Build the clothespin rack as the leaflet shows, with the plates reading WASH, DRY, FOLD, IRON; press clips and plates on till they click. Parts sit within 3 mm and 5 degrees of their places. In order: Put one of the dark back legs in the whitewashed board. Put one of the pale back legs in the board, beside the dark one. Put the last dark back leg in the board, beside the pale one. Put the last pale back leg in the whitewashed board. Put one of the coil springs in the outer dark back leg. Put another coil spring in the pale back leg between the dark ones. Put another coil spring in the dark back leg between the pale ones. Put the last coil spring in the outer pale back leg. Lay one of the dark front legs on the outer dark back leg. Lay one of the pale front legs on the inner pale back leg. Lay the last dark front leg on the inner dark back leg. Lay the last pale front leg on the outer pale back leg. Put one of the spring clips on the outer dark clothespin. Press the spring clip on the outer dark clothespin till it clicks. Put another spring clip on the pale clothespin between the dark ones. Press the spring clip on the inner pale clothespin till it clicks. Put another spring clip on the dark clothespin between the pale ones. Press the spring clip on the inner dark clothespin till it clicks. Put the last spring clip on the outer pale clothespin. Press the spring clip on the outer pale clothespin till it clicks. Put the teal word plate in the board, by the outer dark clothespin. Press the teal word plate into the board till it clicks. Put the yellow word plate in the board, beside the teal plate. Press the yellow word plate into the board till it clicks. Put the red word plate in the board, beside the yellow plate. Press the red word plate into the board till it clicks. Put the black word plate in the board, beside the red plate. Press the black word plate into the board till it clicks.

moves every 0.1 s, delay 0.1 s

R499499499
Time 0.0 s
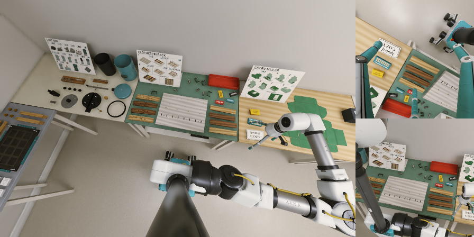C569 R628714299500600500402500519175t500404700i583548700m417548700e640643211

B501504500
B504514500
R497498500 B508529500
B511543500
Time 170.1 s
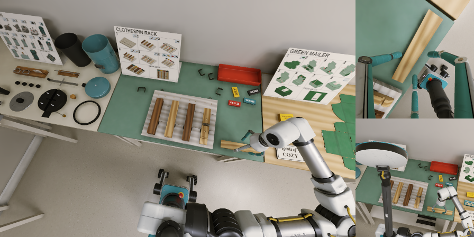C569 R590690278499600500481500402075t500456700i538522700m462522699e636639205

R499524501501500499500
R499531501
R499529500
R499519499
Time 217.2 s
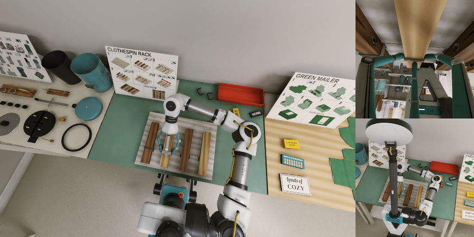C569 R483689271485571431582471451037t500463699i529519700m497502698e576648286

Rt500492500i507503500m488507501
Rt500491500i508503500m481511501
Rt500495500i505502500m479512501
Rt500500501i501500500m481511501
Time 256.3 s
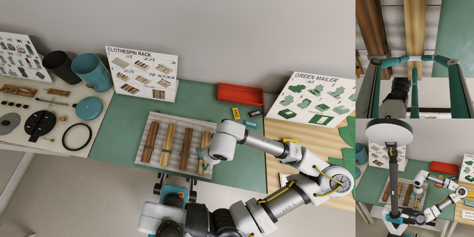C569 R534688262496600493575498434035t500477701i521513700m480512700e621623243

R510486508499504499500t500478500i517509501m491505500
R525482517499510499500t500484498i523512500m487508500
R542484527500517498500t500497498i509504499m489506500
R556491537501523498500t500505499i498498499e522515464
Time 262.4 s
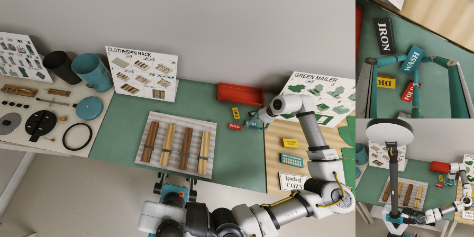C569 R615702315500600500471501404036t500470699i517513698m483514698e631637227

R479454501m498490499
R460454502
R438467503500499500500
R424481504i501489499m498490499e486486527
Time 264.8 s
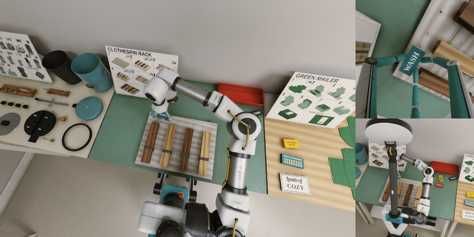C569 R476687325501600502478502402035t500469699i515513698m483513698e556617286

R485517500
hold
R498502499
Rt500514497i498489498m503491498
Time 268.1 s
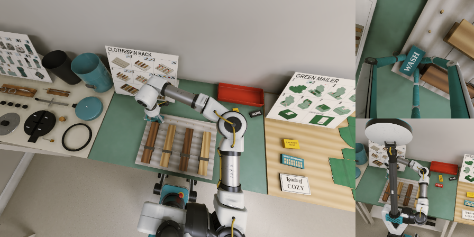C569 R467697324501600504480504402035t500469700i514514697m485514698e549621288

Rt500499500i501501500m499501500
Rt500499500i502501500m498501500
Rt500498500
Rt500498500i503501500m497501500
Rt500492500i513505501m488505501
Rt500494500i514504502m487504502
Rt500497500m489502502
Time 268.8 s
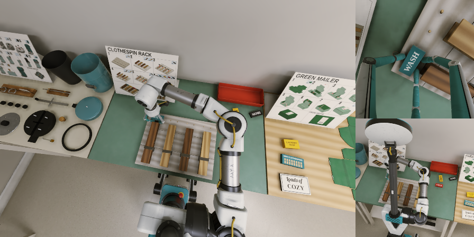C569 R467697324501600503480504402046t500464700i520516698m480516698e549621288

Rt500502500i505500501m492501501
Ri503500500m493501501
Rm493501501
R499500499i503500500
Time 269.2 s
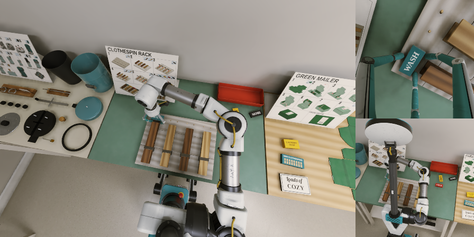C569 R467696324501600503480503402060t500462700i530519699m470518699e549621288

Rm494501501
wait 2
R498494499i500500501m494501501
R498489499
R498485500m497501500
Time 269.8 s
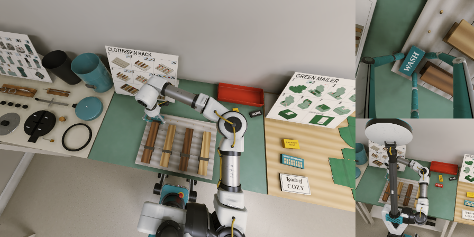C569 R467696324501600503480503402063t500462700i533519699m467518700e549621288

R499485502m503500500
R501489510499500500500m504500500
R502495517498500500500
R502500520497500501500
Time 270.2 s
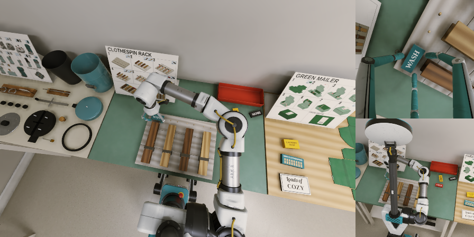C569 R467692325501600503480503402064t500462700i533519700m466519700e548619287

R501504517
R501507510
R500510504
R499511501
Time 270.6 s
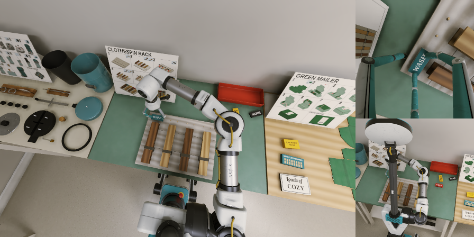C569 R468693331500600500480500402063t500462700i533519700m467519700e547621288

R499513501i500500499m501499500
R499514501m501499500
R500516501i499500501
hold
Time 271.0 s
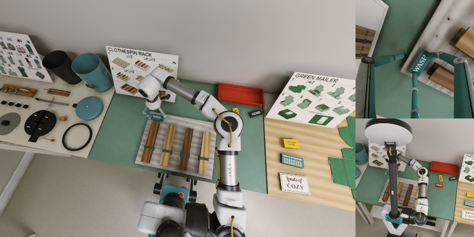C569 R468694332499600500480500402063t500462700i533519698m467519699e546623290

hold
Ri498500503
hold
Rm501499502
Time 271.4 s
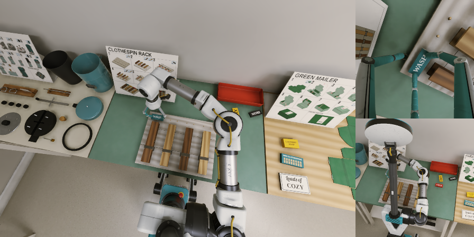C569 R468694333499600499480499402063t500462700i533518698m467519698e546623290

hold
Ri498501504m502500503
hold
R500506501t500498500i500502504m500501503
R501492501502499499500m499501502
R515481501502493499500
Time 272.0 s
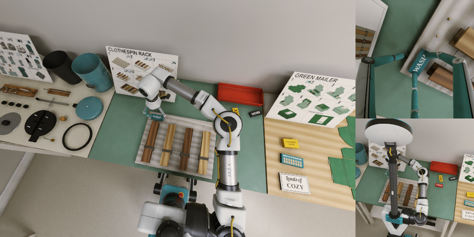C569 R468694333499600499480499402063t500462700i533518699m467519700e546623290

R538475501502484500500i502501501
R561475500502476500500i502500499m500500499
R577484501501470500500i501499498
R584493502500467500500m500500499
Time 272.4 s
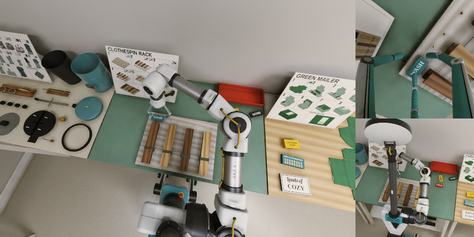C569 R478687332500600501494501400066t500461700i534520702m466520701e556620286

R586498502499465500500i500500499
R586499502499465500500m500500499e567510478
R586500502500465499500e563511475
R586500503500465499500e558510473
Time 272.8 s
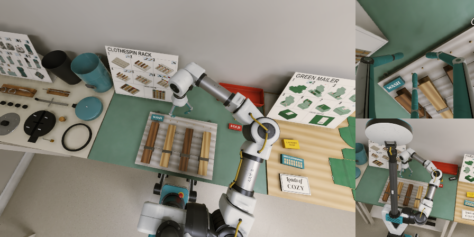C569 R505686332499600501531501405066t500461700i534520700m466520700e578621280

R585500502500465499500
R585500503500465499500
R585499503500465499500
R585499502500465499500
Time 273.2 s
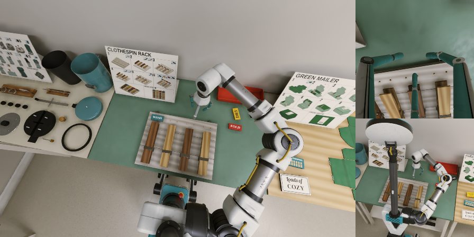C569 R533686333499600501565501424066t500461700i534520700m466520699e597624271

R586499502500465499500
R586499502500465499500e533510471
R586499503500465499500e529507471
R584500502500465499500
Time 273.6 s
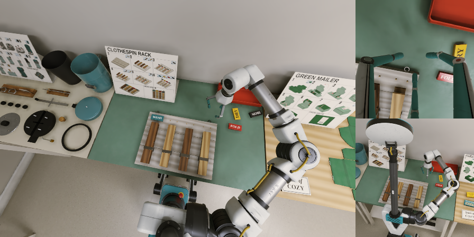C569 R560686334499600501589501455066t500461700i534520700m466520699e610628260

R582500502500466499500
R571505502500470499500
R554512501500477499500
R533514500500485499500
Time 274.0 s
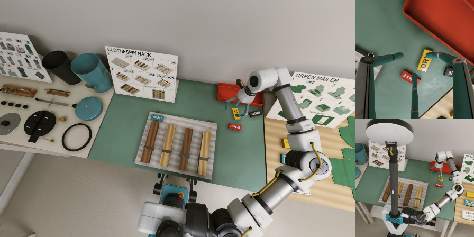C569 R587687336499600500600501491066t500461700i534520700m466520699e617631252

R516510500
R506504500
hold
hold
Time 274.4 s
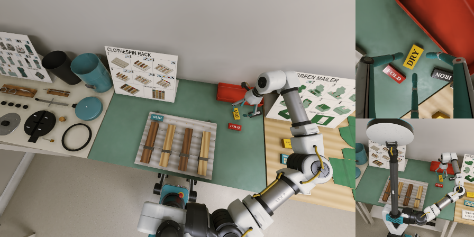C569 R596690336499600500600501504066t500461700i534520700m466520699e619633250

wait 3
R498498499
R497498499
hold
hold
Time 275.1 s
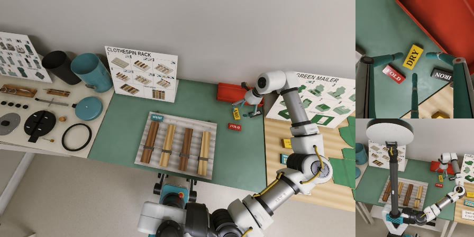C569 R596691336500600500600500504066t500461700i534520700m466520699e619633250

hold
hold
R500511497500498500500
R501523495500496500500
R502531495
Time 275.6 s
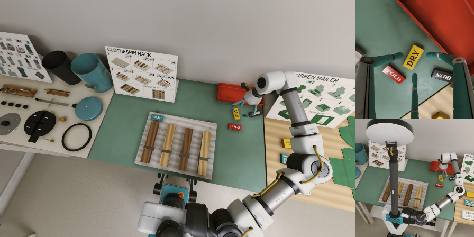C569 R596692336500600500600500505066t500461700i534520700m466520699e619633250

R501529496
R500519498500499500500
hold
hold
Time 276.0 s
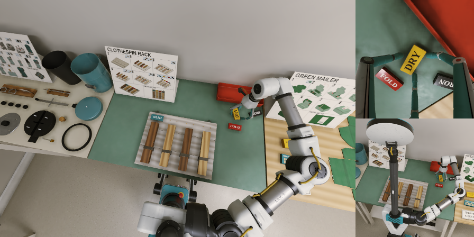C569 R596701334499600500600501507066t500461700i534520700m466520699e621637249

hold
hold
Rt500505500i495497499m504498500
hold
Rt500505500m504498500
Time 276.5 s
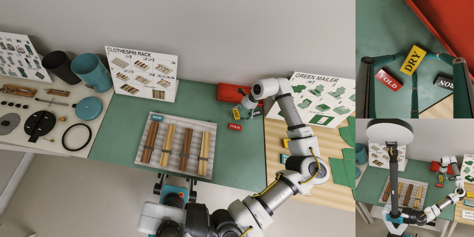C569 R596701335499600500600501507058t500465700i530518699m469518699e621638249

Rt500505500i496498500m504497500
Rt500505500i496498500m504497500
Rt500505500i497498500m504497500
Rt500501500i497497500m504498500
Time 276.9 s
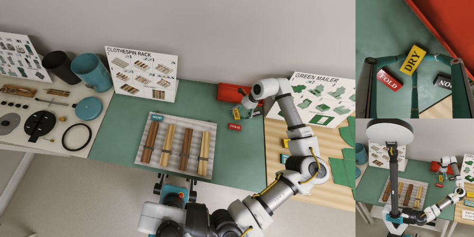C569 R596701335499600500600501507049t500469700i526516699m473516700e621638249

Ri497497500m499500500
Ri496497500m499500500
Rt500505499i498498500m504497499
Rt500510498i493495498m510494498
Rt500514496i489492496m514491496
Ri488491496
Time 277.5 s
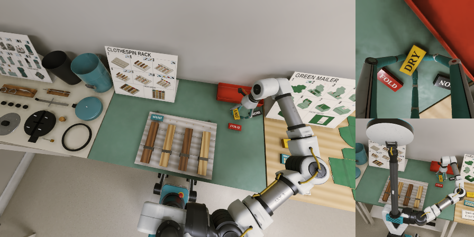C569 R596701335499600500600501507043t500470700i522515699m478515699e621638249

Rt500513497i492490497m505492498
Rt500512498i495489498m501492500
Ri498489498m500491499
hold
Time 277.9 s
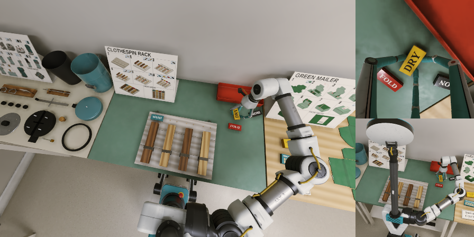C569 R596701335499600500600501507038t500470699i518514698m482514698e621638249

hold
R499483499t500513497i499489498m499491499
R496467499500502500500
R480455497500509500500
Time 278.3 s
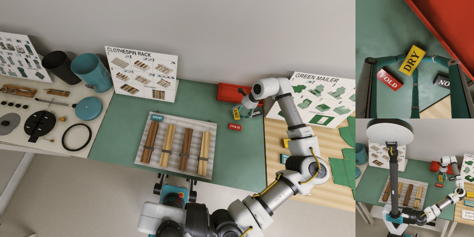C569 R596698334499600500600501507038t500469700i519513698m482512698e620636249

R461454493500518500500e490478507
R440467490500529500500i500490499m498491500
R426480487501536500500
R418492486500541500500
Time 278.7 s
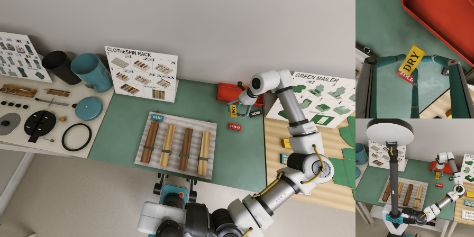C569 R584687333499600501599501486038t500469700i519513698m481512698e618631251

R415497486500542500500
R414498486500543500500
R413498485501543501500e472489527
R414499484501544501500
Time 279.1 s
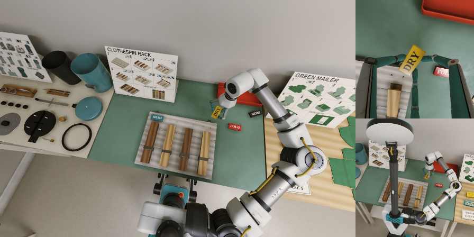C569 R554686328500600501579501438039t500469700i519513698m481512699e609627260

R414499485501544501500
R414499485501544501500
R414499486501543501500
R414499485501543502500e451486529
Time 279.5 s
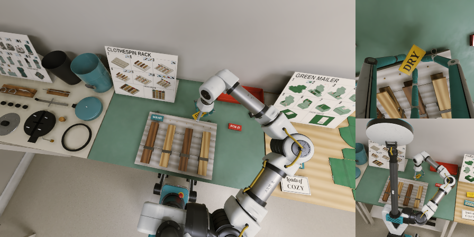C569 R530686325501600502546502411039t500469700i519513698m481512699e600623267

R415499485501543502500e448486527
R420502486501541502500e446485524
R428506487501536501500e450491521
R448514490501527501500e464500516
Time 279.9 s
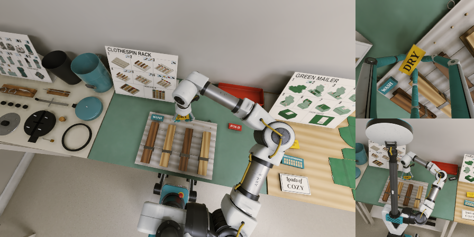C569 R503686321501600503501503400039t500469700i519513698m481512699e584618277

R467519493500516501500e479506511
R485517497500508501500
hold
R498503499
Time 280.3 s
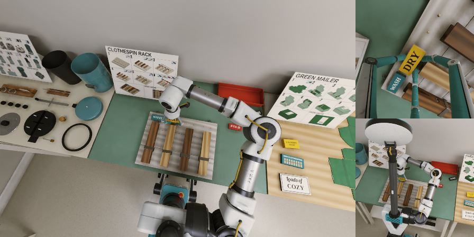C569 R493692319501600503482503402039t500469700i519513698m481512699e574618281

hold
hold
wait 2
R499499499
R500501499501500502500
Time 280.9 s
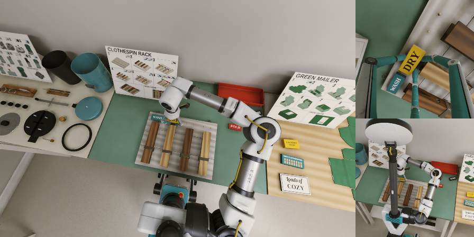C569 R493692319501600503482503402039t500469700i519513698m481512699e574618281

R501503499502500504500
R501504499
R501505499
R499505500
